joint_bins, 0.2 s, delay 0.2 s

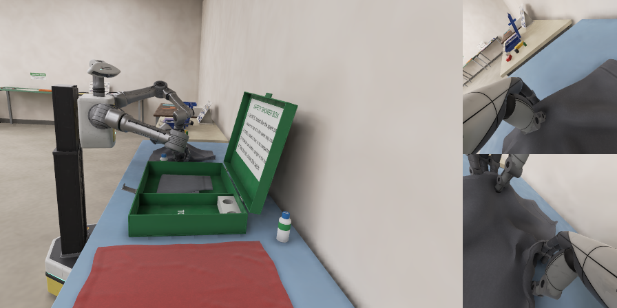R joints 67 43 -86 133 28 -88 99, 527 -38 17, 2 0 -100, 99 15 2, 45, tips 14 20 134, 25 81 135, 7 82 135, -11 82 131. L joints 102 44 -103 97 -92 92 -31, 568 152 78, -1 -8 -100, -20 -98 8, 0, tips 19 -50 130, 20 -66 135, 6 -65 134, -11 -61 132. Torso joints 625. Base. Camera 147 -1758 557, 38 89 -26, 92 -37 8

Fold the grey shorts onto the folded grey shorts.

129 129 129 129 130 127 128 113 128 127 129 128 128 128 128 128 128 128 128 128 128 128 128 128 128 128 128 0 128 128 128 128 128 128 128 128 128 128 128 128 128 128 128 128
